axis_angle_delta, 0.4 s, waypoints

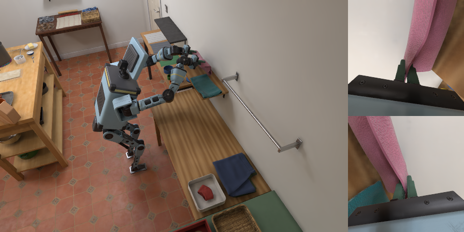R 782 -93 1255, 95 0 -32, 32 0 95, 8. L 783 95 1246, 94 1 -33, -33 0 -94, 7. Base. Camera 50 -1559 2349, 20 65 -73, 94 -33 -4

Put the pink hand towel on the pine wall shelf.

right position: -5.0 0.1 -4.7; rotation: 0.01 1.00 0.01 23.3; gripper: 0.7
left position: -5.0 0.1 -4.7; rotation: 0.00 1.00 0.00 23.6; gripper: 0.4
base: 0.0 0.0 0.0
